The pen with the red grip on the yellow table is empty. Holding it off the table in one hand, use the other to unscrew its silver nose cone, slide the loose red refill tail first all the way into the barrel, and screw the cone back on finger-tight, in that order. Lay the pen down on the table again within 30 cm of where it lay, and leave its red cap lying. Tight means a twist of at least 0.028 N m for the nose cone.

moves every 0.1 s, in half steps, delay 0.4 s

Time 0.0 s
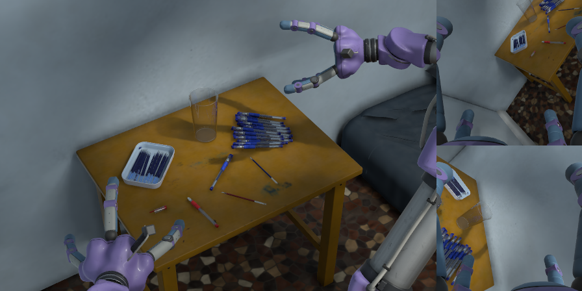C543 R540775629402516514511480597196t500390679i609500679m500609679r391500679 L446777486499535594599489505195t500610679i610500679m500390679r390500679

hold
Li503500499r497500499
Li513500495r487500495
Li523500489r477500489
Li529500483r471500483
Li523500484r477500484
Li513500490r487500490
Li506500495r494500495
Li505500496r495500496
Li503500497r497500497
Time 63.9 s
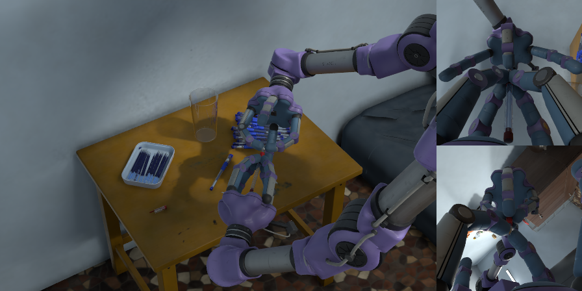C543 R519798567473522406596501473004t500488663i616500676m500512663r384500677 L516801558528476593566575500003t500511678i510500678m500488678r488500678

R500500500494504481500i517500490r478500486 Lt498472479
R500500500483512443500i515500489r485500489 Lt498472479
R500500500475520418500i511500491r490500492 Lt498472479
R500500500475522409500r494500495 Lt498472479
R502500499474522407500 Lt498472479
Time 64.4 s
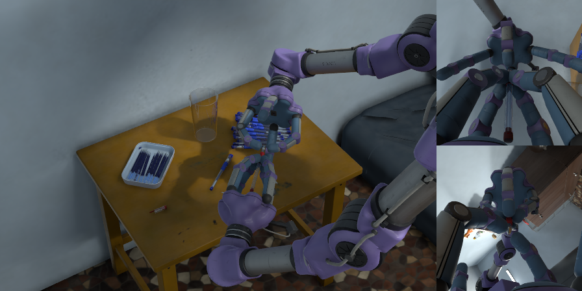C543 R519798567473522406596500473013t500484663i632500668m500516662r369500669 L516800558528476593566575500003t500511678i510500678m500488678r488500678

R500500500472522408500i502500498 Lt498472479
R500502500472520408500 Lt498472479
R500500500472520408500 Lt498472479
R499498498473520410500 Lt498472479
R502500499479516429500 Lt498472479
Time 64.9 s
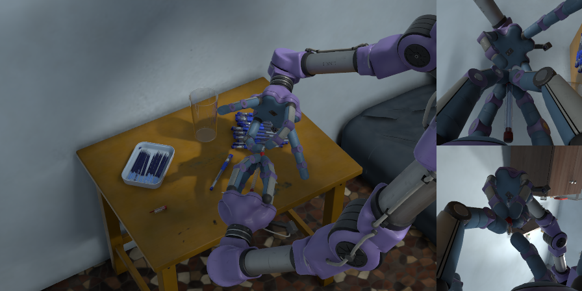C543 R519798567473522406554423466013t500484663i645500658m500516662r354500658 L516801558528476593566575500003t500511678i510500678m500488678r488500678

R498500501489510458500 Lt498472479
R500500500496504480500 Lt498472479
R502500499499502494500 Lt498472479r540502467
R500500500 Lt498472479
Lt498472479
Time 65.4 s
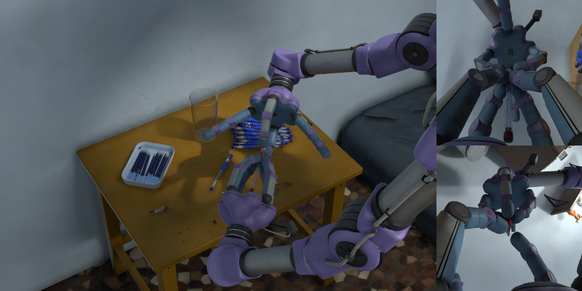C543 R519798567474522406489403481013t500484663i646500657m500516662r354500658 L516801558528476593566575500003t500511678i510500678m500488678r488500678

R498500501500500500500 Lt498472479
R500500500492506473500 Lt498472479
R500498500481514437500 Lt498472479
R500500500476520415500 Lt498472479
R500500500472522408500 Lt498472479
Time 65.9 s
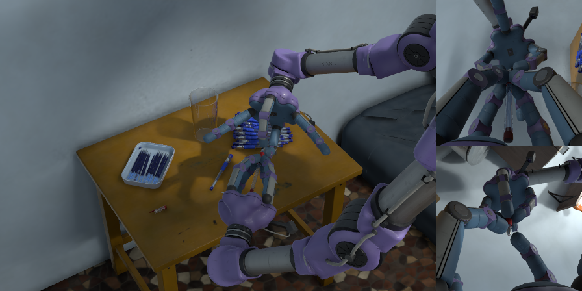C543 R519798567473522406483403482013t500484663i646500657m500516662r354500658 L516801558528476593566575500003t500511678i510500678m500488678r488500678

R500500500472522408500 Lt498472479
R500500500472522408500 Lt498472479
R500500500472522408500 Lt498472479
R500500500473520410500 Lt498472479
R500500500473520410500 Lt498472479
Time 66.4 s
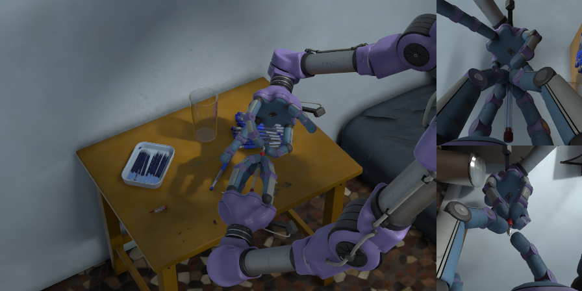C543 R519798567473522406427432505013t500484663i646500657m500516662r354500658 L516801558528476593566575500003t500511678i510500678m500488678r488500678

R500500500474522407500 Lt498472479r540501467
R502500499474522407500 Lt498472479
R500498500473522410500 Lt498472479
R500500500473522410500 Lt498472479
R500500500472522408500 Lt498472479
